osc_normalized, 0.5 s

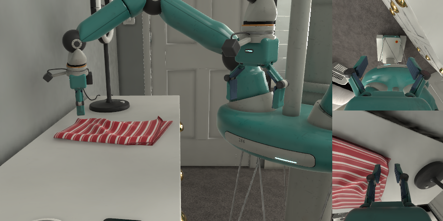R 471 -552 862, -9 -18 -98, -44 -87 20, 36. L 394 71 972, 0 0 -100, 0 -100 0, 96. Camera 951 409 1127, -65 -71 -26, -73 68 -1

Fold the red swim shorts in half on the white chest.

[0.015, -0.029, -0.136, 0.244, -0.134, -0.047, 0.33, 0.000, 0.000, 0.000, 0.000, 0.000, 0.000, -1.00]
